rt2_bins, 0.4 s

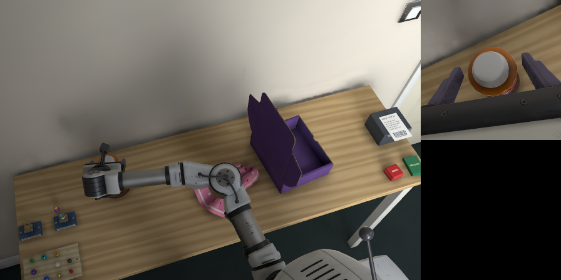R 827 377 153, 70 -13 -71, -19 -98 -1, 93. Base. Camera 77 261 1359, 52 -17 -84, -28 -96 2

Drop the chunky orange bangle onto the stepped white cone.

0 89 135 137 128 128 128 31 128 128 128
